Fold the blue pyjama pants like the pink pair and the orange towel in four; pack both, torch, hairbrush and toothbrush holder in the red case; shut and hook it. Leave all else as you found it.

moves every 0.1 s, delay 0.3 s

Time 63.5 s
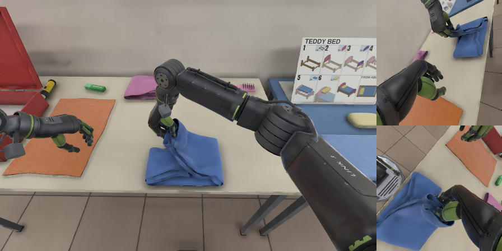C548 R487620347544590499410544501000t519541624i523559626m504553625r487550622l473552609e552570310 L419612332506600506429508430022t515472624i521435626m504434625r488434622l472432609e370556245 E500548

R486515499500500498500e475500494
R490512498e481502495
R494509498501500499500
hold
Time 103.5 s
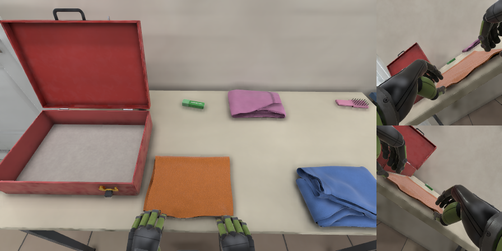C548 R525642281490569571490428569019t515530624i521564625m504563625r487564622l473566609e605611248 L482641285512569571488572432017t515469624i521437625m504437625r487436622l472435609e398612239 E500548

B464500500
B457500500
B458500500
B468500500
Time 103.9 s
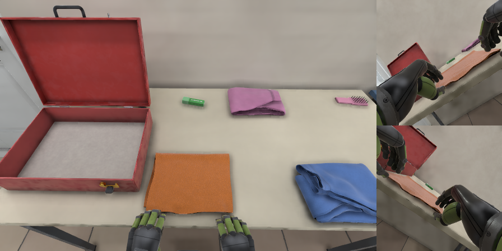C548 R525642280490570571490428569019t515530624i521564625m504563625r487564622l473566609e605611246 L482641284512570571488572431018t515469624i521437625m504437625r487436622l472434609e398612237 E500548

B484500501
hold
hold
hold
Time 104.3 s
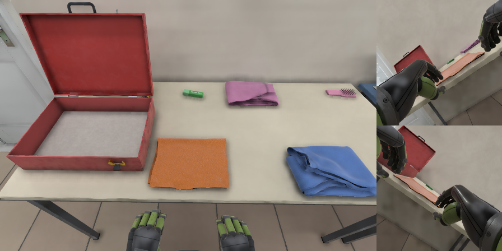C547 R525642282490569572490427568019t515530624i521564625m504563625r487564622l473566609e605612252 L482640286512569572488573432018t515469624i521437625m504437625r487436622l472434609e398612243 E500548

hold
hold
hold
hold
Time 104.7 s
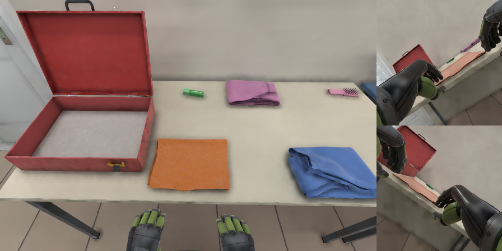C548 R525642280490569571490428569019t515530624i521564625m504563625r487564622l473566609e605611247 L482641284512569571488572432018t515469624i521437625m504437625r487436622l472434609e398612238 E500548

hold
R501496513497500500500t500497500i500503500m500503500r500503500l500503500
R503492526494499499500t500486500i500514500m500514500r501511500l500513500
R505488540492498498500r500511500l500513500
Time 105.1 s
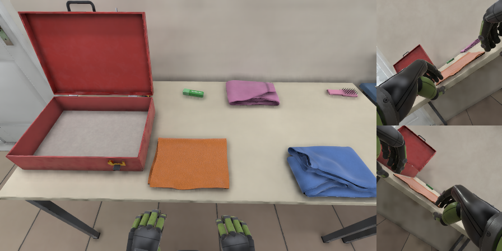C547 R525642281490569571490428568019t515530624i521564625m504563625r487564622l473566609e605611249 L482641285512569571488572432018t515469624i521437625m504437625r487436622l472434609e398612240 E500548

R506485548489498498500i500509500r500510500e514477528
R505484550488498499500e512475530
R505485546488498498500l500501500e511474527
R505487540488498498500e509475524
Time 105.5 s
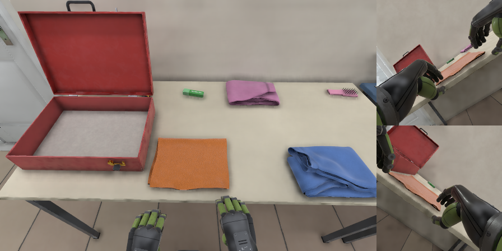C548 R526639293490576564487435575043t515518624i521576625m504576625r487574622l472578609e609607253 L482641285512569571488572432018t515469624i521437625m504437625r487436622l472434609e398612240 E500548

R505489535488497498500e508475521
R504491530489494497500e510472518
R504493527489490496500
R505494525489488495500
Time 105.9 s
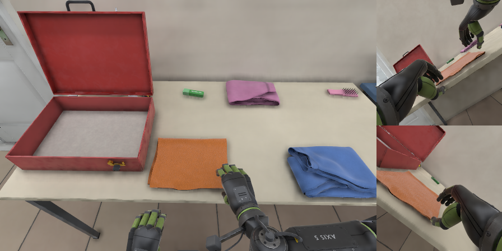C548 R528633311490587549483450585046t515516624i521577625m504577625r487578622l472579609e614596265 L482641284512569571488572432018t515469624i521437625m504437625r487436622l472434609e398612239 E500548

R505494524490488495500
R504494522490488495500
R503494520490488496500
R503495518489488496500
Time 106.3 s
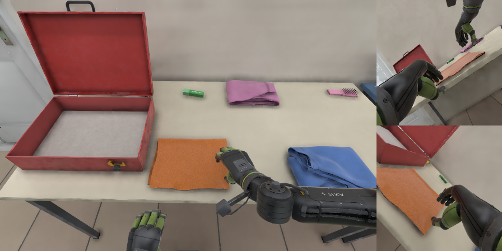C548 R530631323491594533467466588046t515516624i521577625m504577625r487578622l472580609e618584272 L482641284512569571488572432018t515469624i521437625m504437625r487436622l472434609e398612239 E500548

R503496516489488495500
R502497513490488495500
R501498510490487496500
R502499507493486498500
